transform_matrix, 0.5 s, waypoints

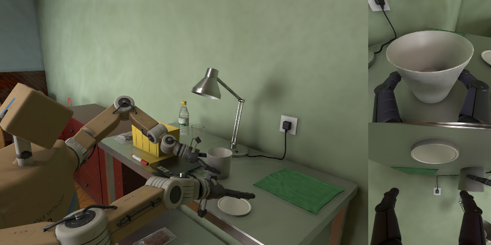R 652 118 97, 66 68 -32, -72 69 0, 126, tips 0 -74 146, 0 74 147. L 625 390 44, 93 -9 -35, -10 -100 0, 100, tips 0 61 146, 0 -56 147. Camera 544 -652 535, -6 96 -28, 100 7 1
right matrix: -0.220 -0.723 0.655 0.652 -0.232 0.691 0.684 0.118 -0.947 -0.002 -0.320 0.097; gripper: 0.126; thumb: 0.000 -0.074 0.146; index: 0.000 0.074 0.147
left matrix: 0.350 -0.096 0.932 0.625 -0.032 -0.995 -0.090 0.390 0.936 0.002 -0.351 0.044; gripper: 0.100; thumb: 0.000 0.061 0.146; index: 0.000 -0.056 0.147

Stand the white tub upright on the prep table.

right matrix: -0.220 -0.723 0.655 0.652 -0.233 0.691 0.684 0.118 -0.947 -0.002 -0.320 0.098; index: 0.000 0.075 0.147
left matrix: 0.349 -0.095 0.932 0.595 -0.031 -0.995 -0.090 0.394 0.937 0.002 -0.350 0.065; gripper: 0.126; thumb: 0.000 0.075 0.146; index: 0.000 -0.074 0.147
